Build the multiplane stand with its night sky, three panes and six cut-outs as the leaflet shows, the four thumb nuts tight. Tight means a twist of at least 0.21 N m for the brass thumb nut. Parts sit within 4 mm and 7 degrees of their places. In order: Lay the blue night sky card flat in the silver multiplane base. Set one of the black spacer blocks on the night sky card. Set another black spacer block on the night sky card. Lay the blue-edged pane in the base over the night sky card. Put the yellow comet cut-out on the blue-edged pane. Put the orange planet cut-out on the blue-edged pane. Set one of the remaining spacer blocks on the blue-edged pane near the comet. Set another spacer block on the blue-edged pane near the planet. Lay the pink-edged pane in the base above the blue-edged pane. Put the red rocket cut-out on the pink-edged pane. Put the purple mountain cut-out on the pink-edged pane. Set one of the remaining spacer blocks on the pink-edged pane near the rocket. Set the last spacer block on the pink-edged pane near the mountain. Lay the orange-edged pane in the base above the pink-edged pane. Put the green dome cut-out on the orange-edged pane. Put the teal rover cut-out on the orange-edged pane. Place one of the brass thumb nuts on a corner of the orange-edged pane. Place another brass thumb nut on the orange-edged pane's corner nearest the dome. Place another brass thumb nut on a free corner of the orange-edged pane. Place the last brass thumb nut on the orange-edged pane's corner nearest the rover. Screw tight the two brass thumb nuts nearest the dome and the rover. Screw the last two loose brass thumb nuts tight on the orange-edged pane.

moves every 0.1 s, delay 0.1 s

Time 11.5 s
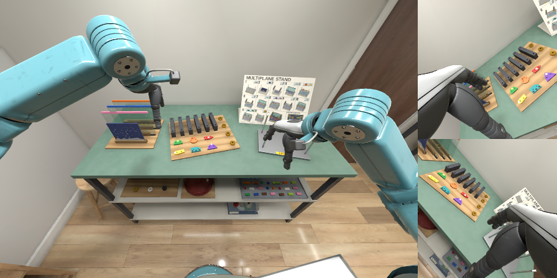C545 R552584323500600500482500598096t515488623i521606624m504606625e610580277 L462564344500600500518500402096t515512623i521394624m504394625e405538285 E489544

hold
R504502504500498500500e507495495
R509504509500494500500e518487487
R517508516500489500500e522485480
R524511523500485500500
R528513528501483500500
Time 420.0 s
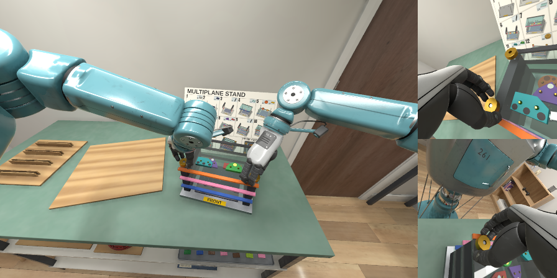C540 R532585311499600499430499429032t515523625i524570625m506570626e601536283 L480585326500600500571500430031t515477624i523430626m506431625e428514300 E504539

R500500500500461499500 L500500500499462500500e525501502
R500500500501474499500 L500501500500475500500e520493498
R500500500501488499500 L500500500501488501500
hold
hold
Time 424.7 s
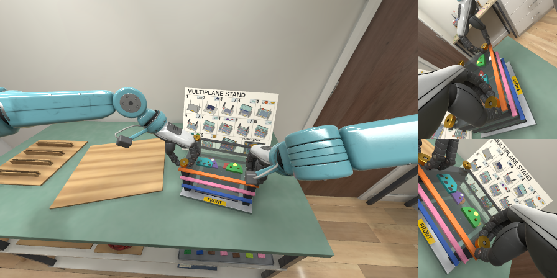C540 R532586311500600500502500600021t515528624i525563625m507565625e604522278 L480586326500600500400500502021t518472624i524436625m506436624e396530293 E504539

R502500502500537499500 L501500500500538500500
R502500502499533499500 L501500500500533500500e526505515
R502499501500525499500 L501500500500524500500t495472489
R502499501500513499500t510533487 L500499500500512500500
hold
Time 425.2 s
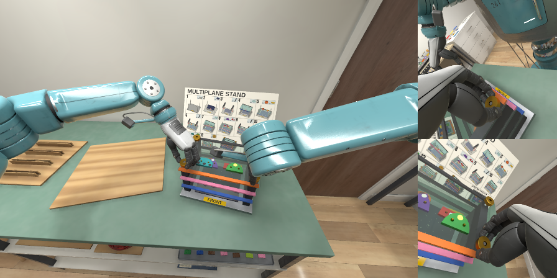C540 R532586311500600500558500581020t512528624i525562625m507565625e588521287 L481586326500600500419500558020t519471624i524435625m506436624e408535300 E504539

hold
R503500501499516500500e484484500 L500500500500515501500
R503500500499530500500e471472500 L500500500500530501500t493472489
R502500500500533499500t512533487e468474500 L500500500500533500500
R502500500500528499500e476484500 L500500499500528500500
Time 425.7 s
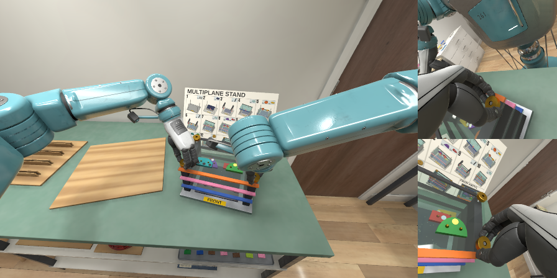C540 R532586311499600500576500565020t512528624i525562625m507565625e582515288 L481586326500600500435500576020t519471624i524435625m506436624e414536302 E504539

R502499500499518499500 L500500499500517500500t491473489
Rt514533486i496487495m498484493
hold
R503500500500501500500t516533486
hold
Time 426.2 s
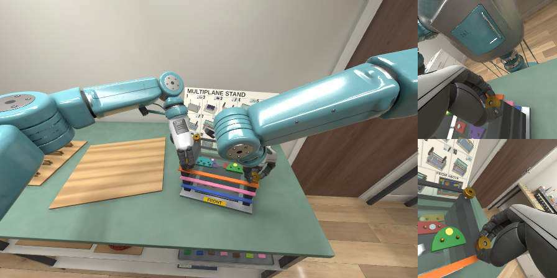C540 R532586311500600500590500544020t510529624i524562625m506565625e575511288 L481586326501600500456501590020t520471624i524434625m506436624e420536304 E504539

Lt489473489
Rt513526491i498490496m500488495 Lt497480493i498512496m500508497
Rt504509498i499497499m500496499 Lt497493498i499504499m500503499
Rt499500500i500501500m500501500 Lt500501500i500499500m500499500
R502500499t500499500i500502500 Lt499501500
Rt501500500i500502500m500502500 Lt499501500i500498500m500498500
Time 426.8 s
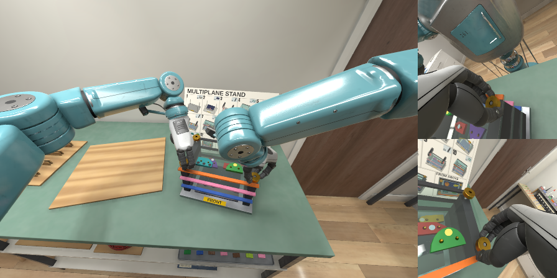C540 R532586311500600501590500544024t510525625i524563625m506565625e575511288 L481586326500600500456500590023t521473624i524433625m505436624e420536304 E504539

Rt501499499i500502500m500503500 L499500500t498502500i500498500m500498500
Rt501495499i500506500m500506500 Lt498504500i500496500m500496500
Rt503496500i500507501m500504500 Li500498500m501496500
Rt504498501i500504501
Rt503501501m501500500 Lt498501500
